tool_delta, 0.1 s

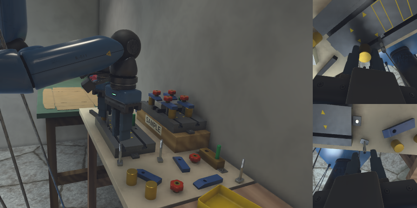R -74 240 550, 0 100 0, 67 0 -75, 24. L -167 266 789, -1 100 0, -33 0 -95, 25. Base. Camera 1046, 2 27 96, 100 -8 0

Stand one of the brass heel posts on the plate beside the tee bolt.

R500500504500500500500 L500500500500500500476 B500500500
